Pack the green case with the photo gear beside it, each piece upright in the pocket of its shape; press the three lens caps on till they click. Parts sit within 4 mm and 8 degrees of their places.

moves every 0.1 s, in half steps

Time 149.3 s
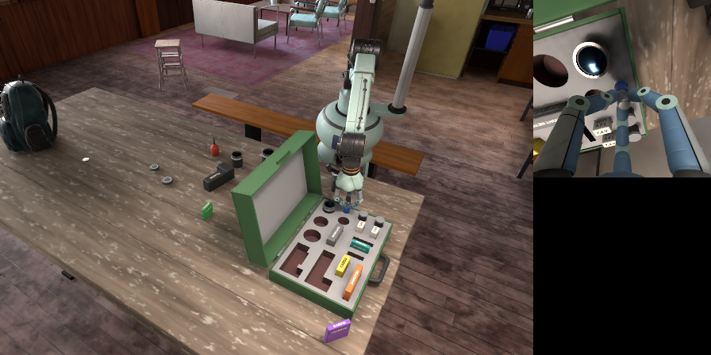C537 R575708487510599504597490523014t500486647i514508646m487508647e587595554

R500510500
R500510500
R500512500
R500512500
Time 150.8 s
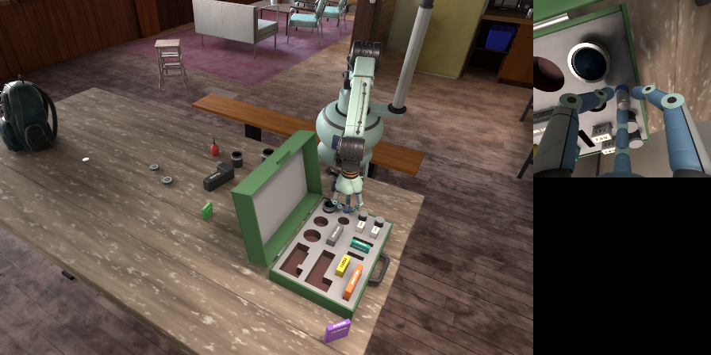C537 R575711487510599504597490523028t500478646i520511646m482511647e587597553

R498490501
R497470499500502500500
R497456503501506502500t500501500i499499500m503498499
R496450514501510502500t500505499i494497498m507495497
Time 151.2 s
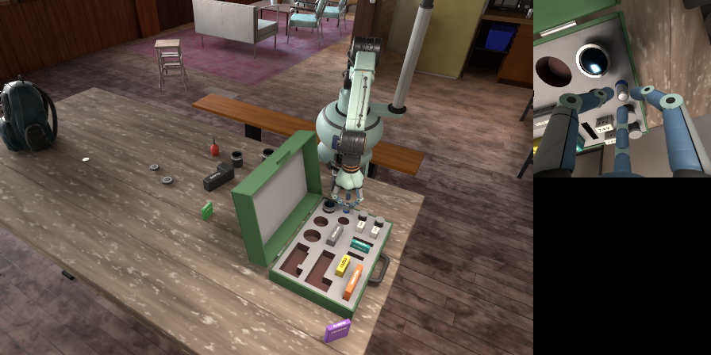C537 R574704488509600504598491520026t500479646i518511646m483510646e587594555

R498450539501516502500t500501500i498499500m503498499
R500448568501524502500i500500501m498501501
R499448591501528502500
R494454601501530504500
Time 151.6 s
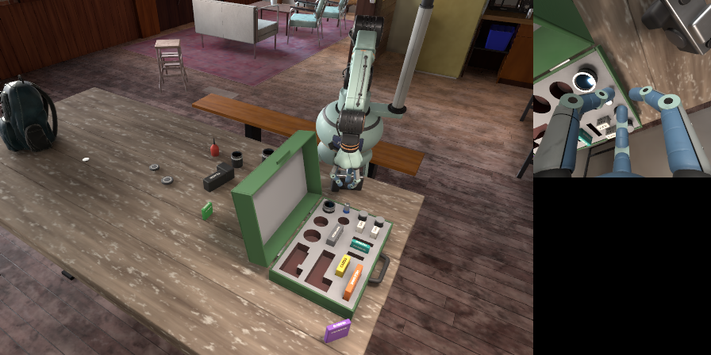C537 R574693504508600502600492502024t500480646i517510647m483510647e588579566

R480460604501528504500
R461470602501524502500
R441478600501522502500
R428484594503518501500
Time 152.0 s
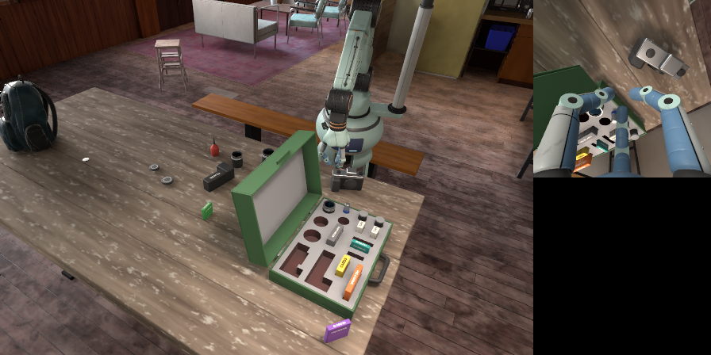C537 R564687526506600500599494484025t500480646i517510647m482510647e588567583

R420488588503516501500
R416492583503514503500
R412496583503512503500
R407498580501510502500
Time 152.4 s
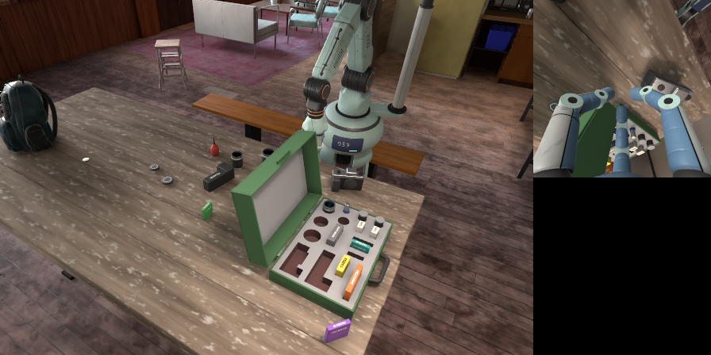C537 R546685544505600500596495474025t500479646i517510647m482510647e584563592

R405500574501510502500
R403500575503510503500
R404502571503510503500
R401504569501512504500
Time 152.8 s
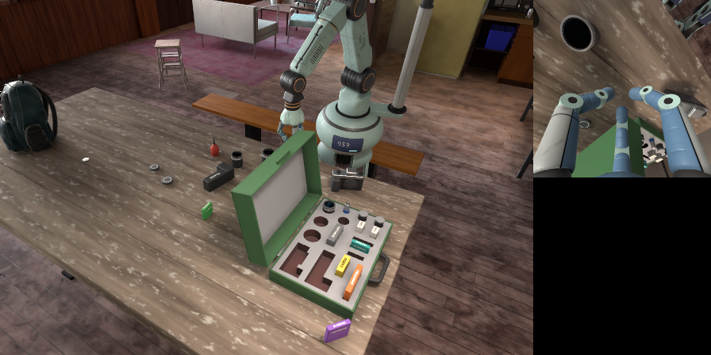C537 R528685558504600500594496467025t500479646i517510647m482510647e576563596

R398506566501512504500
R397510564501512502500
R394510561501514502500
R393512557501514504500
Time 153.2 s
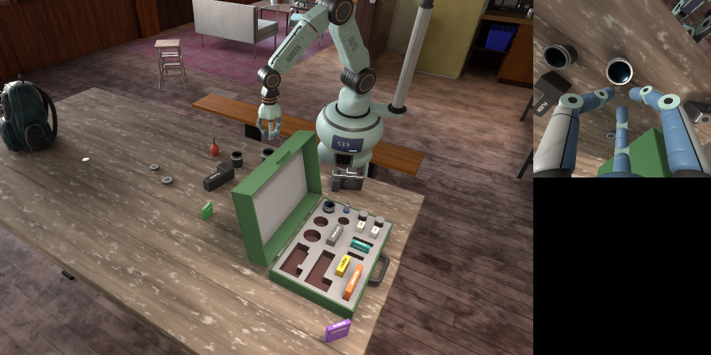C537 R503687573503600499590496457025t500479646i517510647m482510647e564567599

R394514555503516503500
R393516553503516503500
R392518549501516504500
R389518546501518504500
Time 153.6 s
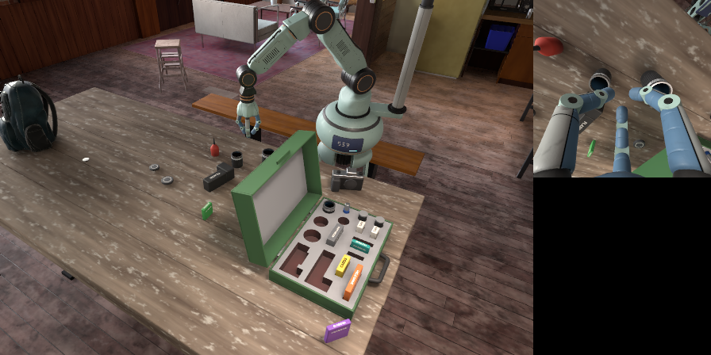C537 R480690585502600500584498446025t500479646i517510647m482510647e550576602

R388520544501518502500
R391522541501518502500
R391522541501518504500
R393522540499518504500
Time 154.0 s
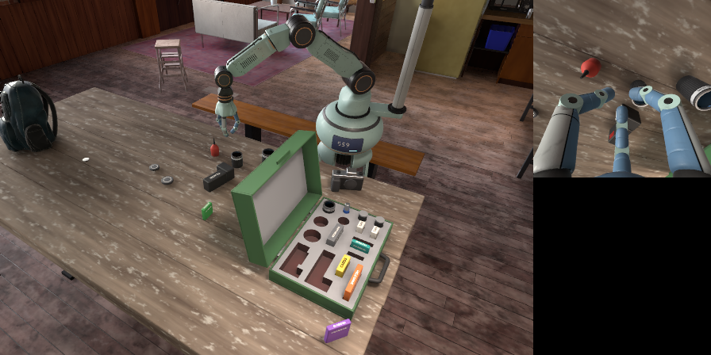C537 R456695594502600500576499435025t500479646i517510647m482510647e534590606

R407520536499516504500
R427518527501512502500
R447518518501510502500
R472520510501508502500
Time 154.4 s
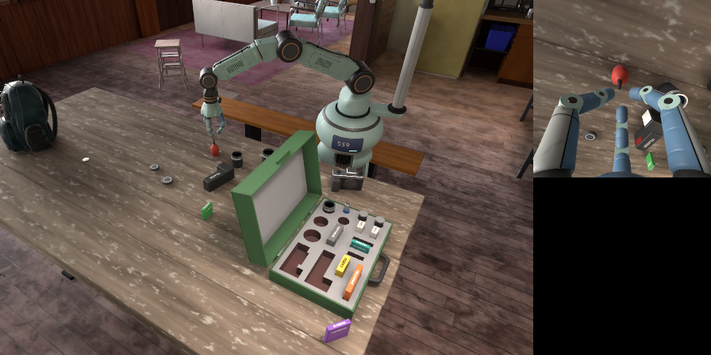C537 R443698599501600500570499429025t500479646i517510647m482510647e523606610

R489516504
R498508501499502503500
R500502500
hold
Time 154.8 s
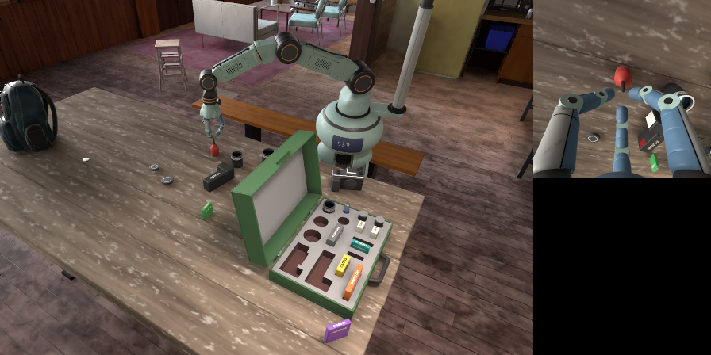C537 R441700600500600500569500427025t500479646i517510647m482510647e522607611

hold
hold
R503510501
R504524501
R504538501
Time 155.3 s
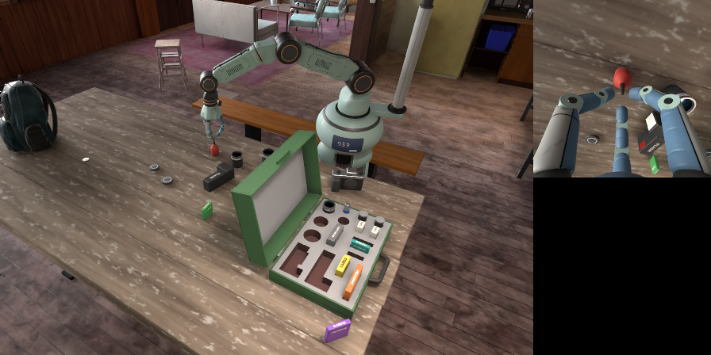C537 R442703600500600500569500427025t500479646i517510647m482510647e522608611

R502542499
R500538500
R500530500
R500516500
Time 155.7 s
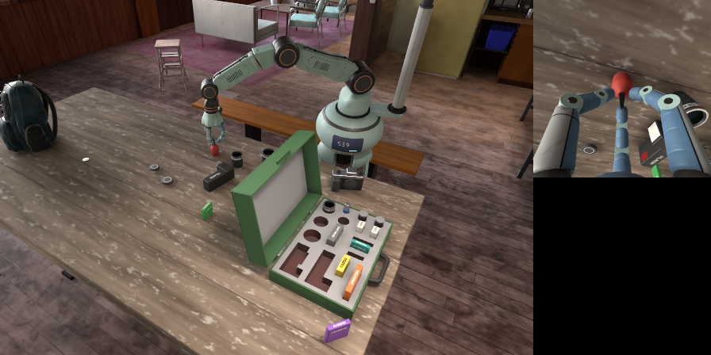C537 R442711600500600500569500427025t500479646i517510647m482510647e520612610

hold
hold
Rt500504501i495497500m505497500
hold
Rt500505500i495497500m505497500
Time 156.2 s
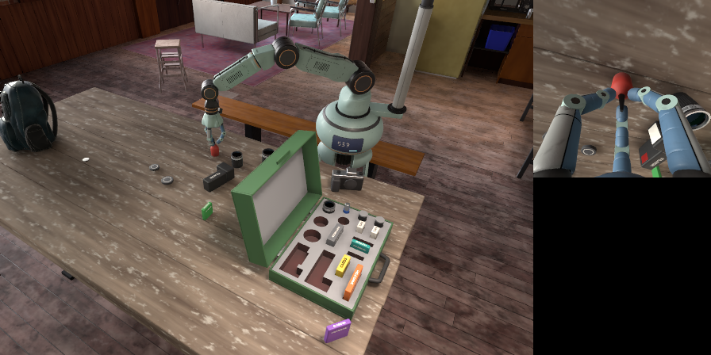C537 R442712600500600500569500427020t500481647i515509647m484509647e520612610

Rt500506500i495497500m505497500
Rt500506500i495497500m505497500
Rt500506500i495497500m505497500
Rt500506499i495497499m506497499
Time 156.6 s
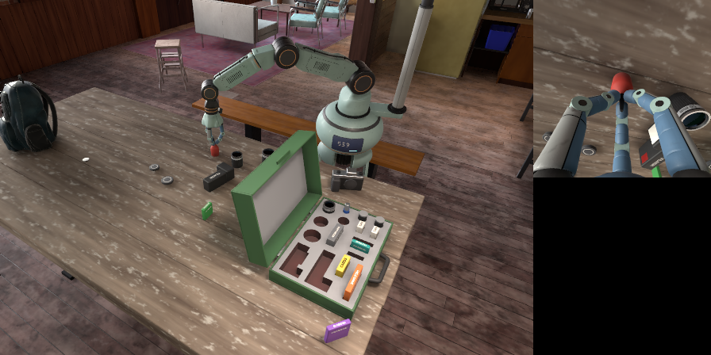C537 R442712600500600500569500427006t500489647i509506647m490506648e520612610

Rt500503499i497498498m503498498
Rt500506497i492495495m508495495
Rt500509495i488493492m512493492
Rt500510494i487492491m514492491
Rm513492492
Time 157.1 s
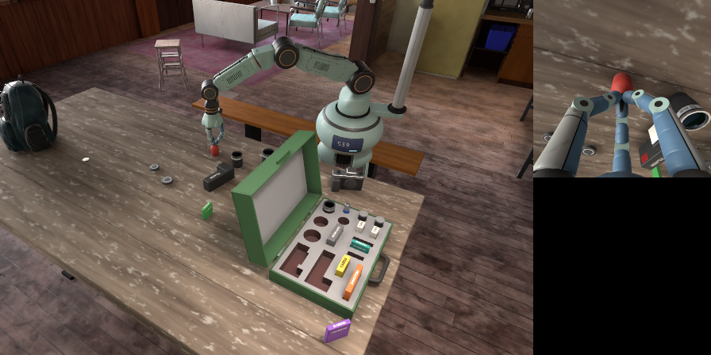C537 R442712600500600500569500427003t500490647i508505646m492505647e520612610

Ri488493493
hold
hold
R500480500502498499500
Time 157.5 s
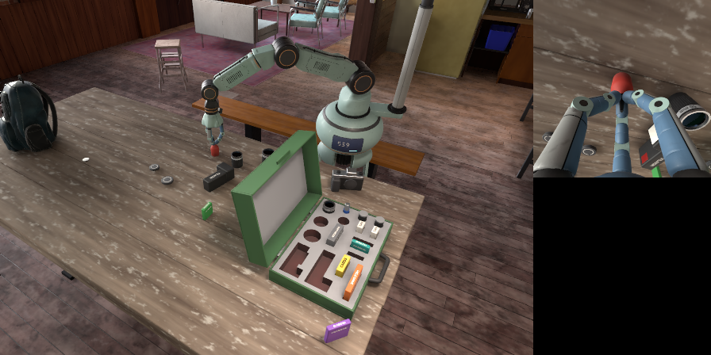C537 R442711600500600500569500427003t500490646i508505646m492505647e520612610

R500458500
R506444498500496500500
R515436493500494500500
R541438478500494500500
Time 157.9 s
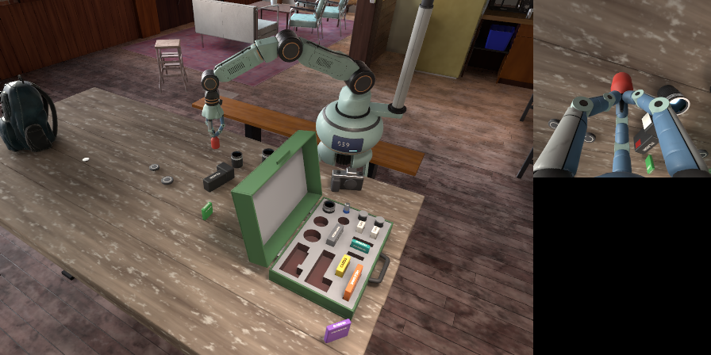C537 R443701599500600500571500429003t500490646i508505646m492505647e523605610

R569442462500496500500
R589448451502496499500
R597454448
R600460445502498499500
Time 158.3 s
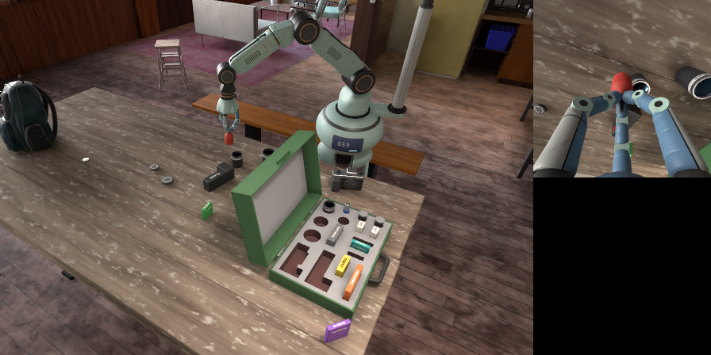C537 R463688588499600501573502432003t500490646i508505646m492505647e537586605

R602462444
R600464445502500499500
R601464443502498499500
R602468444502496499500
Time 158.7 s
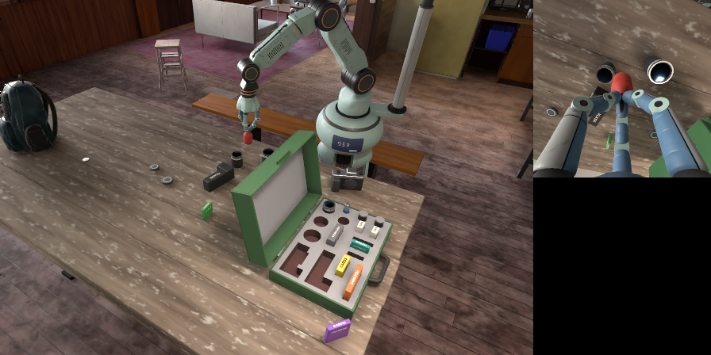C537 R485680576498600503574503433003t500490646i508505646m492505647e554573600

R602468444502496499500
R603470442500494500500
R602472440500490500500
R600474441501488497500
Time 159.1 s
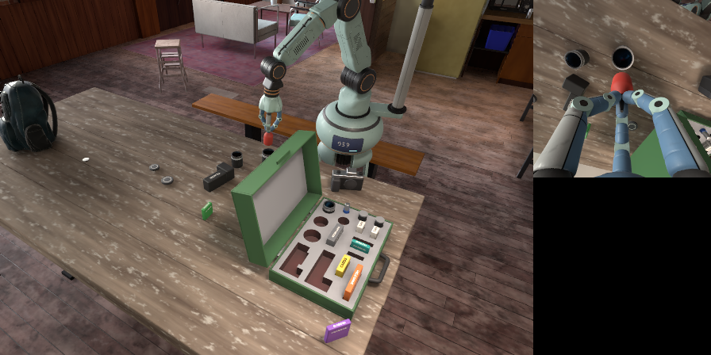C537 R507674564496600503578505437003t500490646i508505646m492505647e571564599

R598476439501484497500
R600478439501480497500
R598480439501476497500
R597484438501472497500
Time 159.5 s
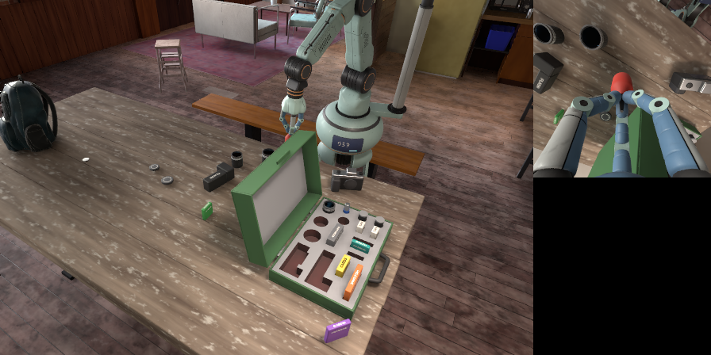C537 R526670553496600504585505448003t500490646i508505646m492505647e583560599

R595488438501468497500
R591490438501464497500
R590494436501458497500
R586498435501456496500
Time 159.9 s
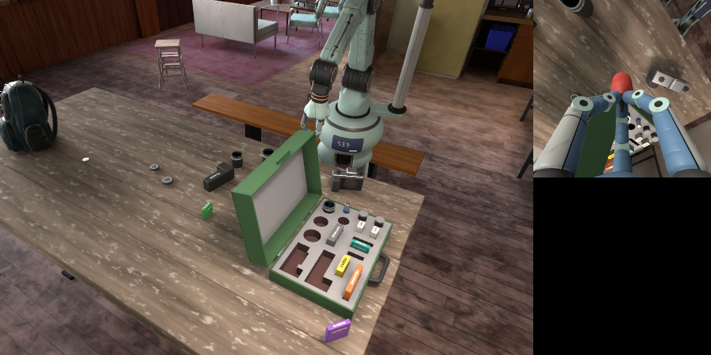C537 R548668538495600505597506477003t500490646i508505646m492505647e590559598

R582502430501454496500
R574506424501456496500
R567510418499458496500
R560516410499460496500
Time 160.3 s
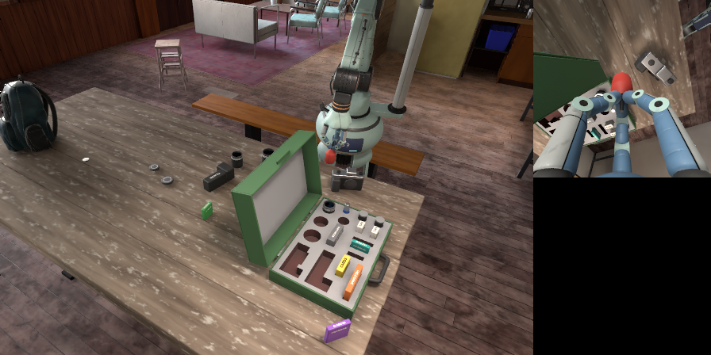C537 R564669521496600504599503509003t500490646i508505646m492505647e592561591

R549520403499462496500
R532528396497468497500
R520534392496472495500
R510540387496476495500
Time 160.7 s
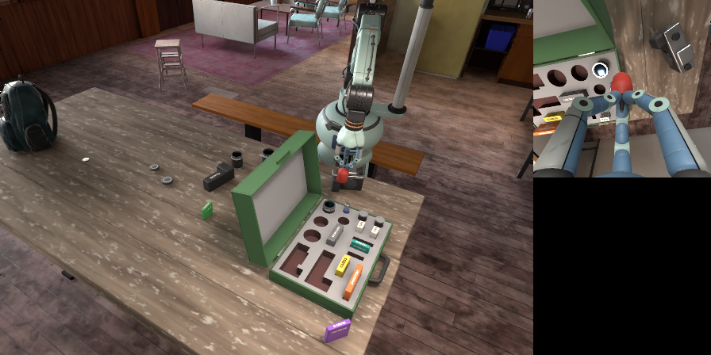C537 R571675499498600503595501532003t500490646i508505646m492505647e592571575

R503544389495480497500
R499550397495482497500
R498556412495482497500
R497562442496488499500
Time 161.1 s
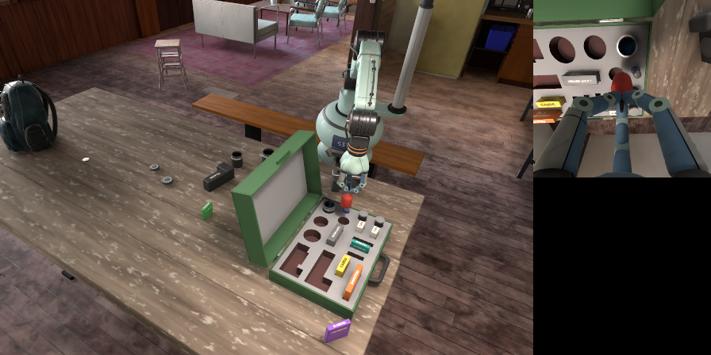C537 R571687478500600501589500545003t500490646i508505646m492505647e589589558

R497560472496494499500
R499550490497496499500
R499538496
R499522498
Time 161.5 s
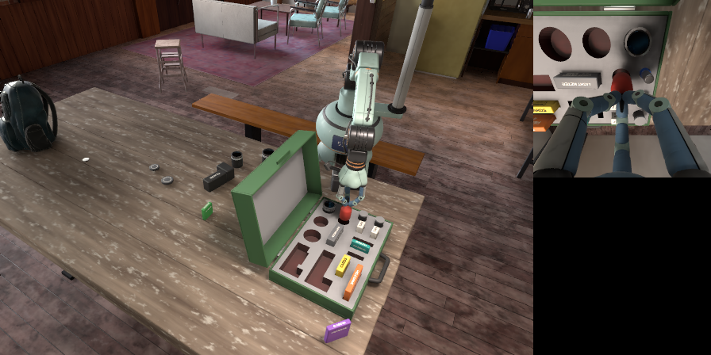C537 R571697476500600500588500547003t500490646i508505646m492505647e588596553

R498508501
hold
hold
hold
R499502498
